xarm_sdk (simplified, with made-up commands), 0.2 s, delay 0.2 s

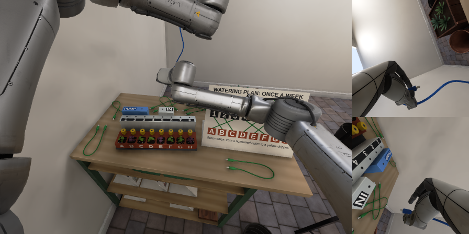R 775 153 233, 72 -10 -68, 23 97 11, 17, tips 15 27 134, 16 74 135, 7 47 81, -11 43 71. L 825 87 503, 53 78 -34, -83 56 0, 0, tips 18 -40 121, 19 -62 123, 7 -48 67, -11 -46 60. Base. Head 10 42. Camera 140 14 600, 73 12 -67, 17 -99 0
right.set_servo_cartesian([774.8, 152.6, 233.5, 170.9, 46.3, 159.9])
right.set_gripper_position(139)
right.move_thumb(14.7, 27.0, 133.8)
right.move_index(16.4, 73.6, 135.0)
right.move_middle(6.7, 46.9, 80.7)
right.move_ring(-10.8, 43.4, 71.4)
left.set_servo_cartesian([825.0, 86.8, 503.4, 179.8, 69.9, -124.5])
left.set_gripper_position(0)
left.move_thumb(17.9, -39.5, 121.4)
left.move_index(18.9, -61.5, 123.2)
left.move_middle(6.6, -48.4, 67.3)
left.move_ring(-11.2, -46.4, 60.0)
base.move(0.0, 0.0, 0.0)
head.move(9.6, 42.0)

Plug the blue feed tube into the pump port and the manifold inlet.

right.set_servo_cartesian([794.8, 147.9, 229.2, 171.4, 46.3, 160.2])
right.move_thumb(14.7, 27.5, 133.6)
right.move_index(16.2, 73.8, 135.0)
right.move_middle(6.7, 46.8, 80.6)
right.move_ring(-10.8, 43.7, 71.9)
left.set_servo_cartesian([824.9, 86.9, 503.5, 179.7, 69.9, -124.6])
left.move_thumb(15.9, -52.5, 116.4)
left.move_index(20.8, -50.7, 117.9)
left.move_middle(6.6, -48.4, 67.5)
left.move_ring(-11.2, -46.4, 59.9)
